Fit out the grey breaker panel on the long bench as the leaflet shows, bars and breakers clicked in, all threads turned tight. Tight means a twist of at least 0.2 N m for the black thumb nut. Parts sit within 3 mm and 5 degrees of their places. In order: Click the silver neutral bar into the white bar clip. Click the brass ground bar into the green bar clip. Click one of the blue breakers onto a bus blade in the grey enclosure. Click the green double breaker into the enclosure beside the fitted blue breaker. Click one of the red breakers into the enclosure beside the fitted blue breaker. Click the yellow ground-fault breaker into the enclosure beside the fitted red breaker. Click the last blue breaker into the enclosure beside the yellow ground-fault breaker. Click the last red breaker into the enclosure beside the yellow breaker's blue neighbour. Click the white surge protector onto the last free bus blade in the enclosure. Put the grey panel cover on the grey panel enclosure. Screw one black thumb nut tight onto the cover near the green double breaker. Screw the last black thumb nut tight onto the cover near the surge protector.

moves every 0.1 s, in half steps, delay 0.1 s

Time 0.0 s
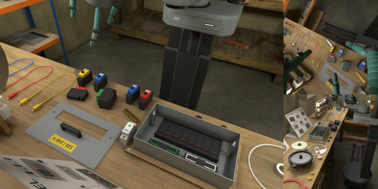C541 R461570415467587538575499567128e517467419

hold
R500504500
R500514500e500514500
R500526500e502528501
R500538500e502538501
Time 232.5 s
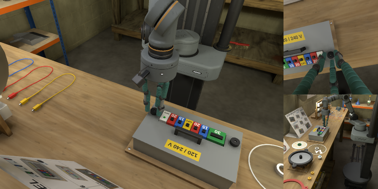C541 R516614363500600500401500484031e517526422

R502500501500394500500
R500500500499394502500
R498500499499394502500
R500500500500394500500
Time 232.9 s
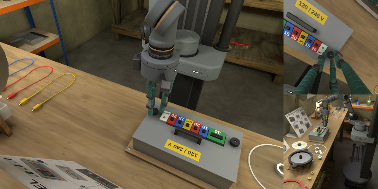C541 R516614363500600499442500419031e517526422

R500500500502394501500e498506499
R500500500499394502500
R500500500500394500500
R500500500500394500500
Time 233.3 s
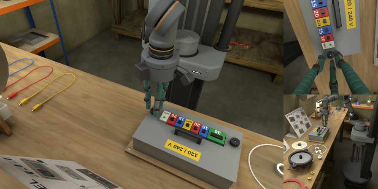C541 R516614363500600500517500401031e517526422

R501500498500394500500
R500500500500394500500
R500500500500394500500
R500500500499394502500
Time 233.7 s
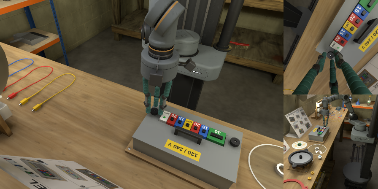C541 R516614363500600500582500443031e517526421

R500500500499394502500
R499500502500394500500
R499500502502394501500
R500500500502394501500
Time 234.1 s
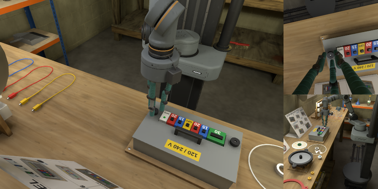C541 R516614363500600500598500518031e517526422

R501500498500394500500
R500500500500394500500e498504501
R499500502499394502500
R500500500499394502500
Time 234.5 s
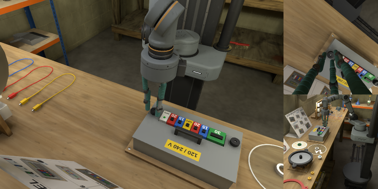C541 R516614363500600500556500583031e517526421

R501500498500394500500
R500500500500394500500
R500500500500410500500
R500502500500436500500
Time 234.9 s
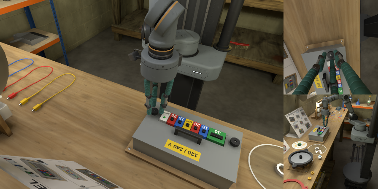C541 R516614363500600500482500598031e517526422

R500502500500464500500
hold
R500500500499498502500
hold
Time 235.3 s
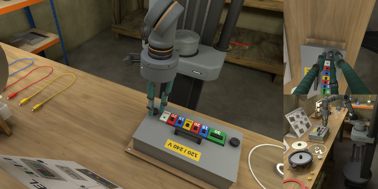C541 R516614363500600500460500591031e517526422

R500500500500500500483
hold
hold
hold
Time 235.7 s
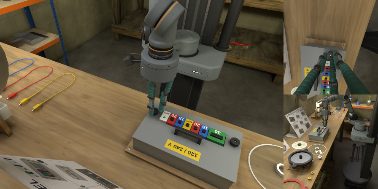C541 R516614363500600500460500591025e517526422

hold
hold
hold
hold
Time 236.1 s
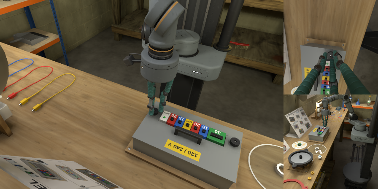C541 R516614363500600500460500591024e517526422

R500500500500524500500
R500500500500566500500
R500500500500596500500e498506499
R500500500500606500500
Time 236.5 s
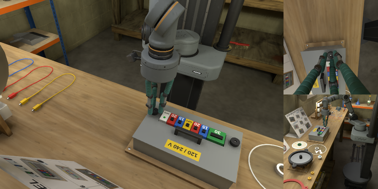C541 R516614363500600500490500600024e517526422

R500500500501608498500
R500500500501608498500
R500500500501606498500
R500500500501606498500
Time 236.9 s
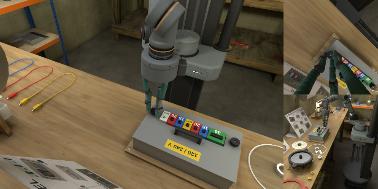C541 R516614363500600500565500576024e517526422

R500500500499606498500
R500500500498608499500
R500500500500608500500
R500500500501608498500
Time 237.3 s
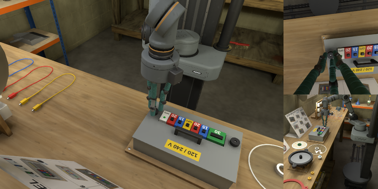C541 R516614363500600500600500507024e517526421

R500500500499606498500e495506503
R500500500500606500500
R500500500498606499500
R500498500498608499500
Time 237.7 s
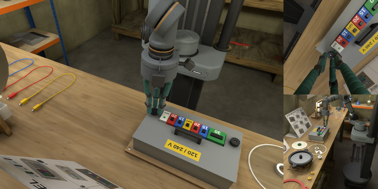C541 R516614363500600500575500434024e517527421

R500498500500608500500
R500498500501606498500
R500498500499606498500
R500498500498608499500
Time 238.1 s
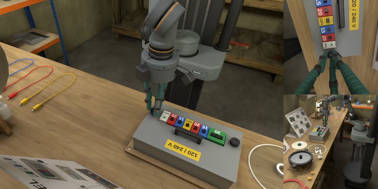C541 R516614363500600500505500400024e517526421

R500498500500608500500
R500498500500606500500e498506501
R500498500500606500500
R500498500498608499500
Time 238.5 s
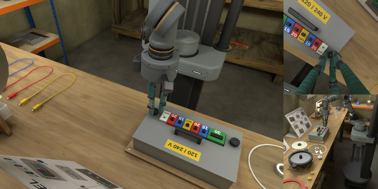C541 R516614363500600500433500426024e517526422

R500498500500586500500
R500498500500544500500
hold
hold
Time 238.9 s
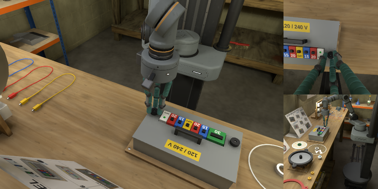C541 R516614363500600500406500465024e517527422

R500498500500502500510
R500496500500500500506
R500492500
R500490500
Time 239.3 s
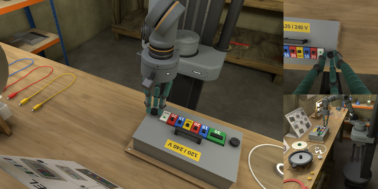C541 R516613363500600500406500465030e517526422

R500492500
hold
hold
hold
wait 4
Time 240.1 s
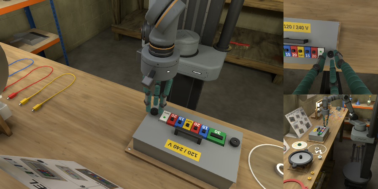C541 R516612363500600500406500465030e517526422

R500502500
hold
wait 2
R502478501
R501452502
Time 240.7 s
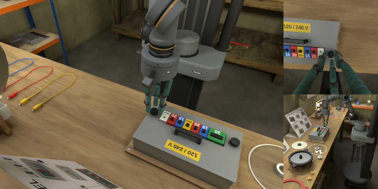C541 R516612363500600500406500465030e517526422

R507426512
R513412528500500500525
R525414551
R534428565502500501540
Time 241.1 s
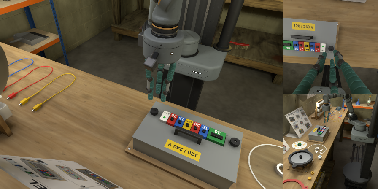C541 R518598366500600499406499465030e518523426

R531448560502500499540
R523464544502500499539
R512484524
hold
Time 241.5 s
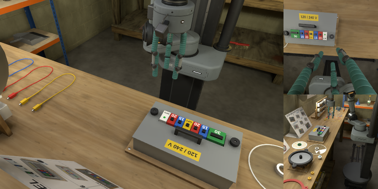C541 R524585378500600499406499465059e520519438

hold
R500500500
hold
hold
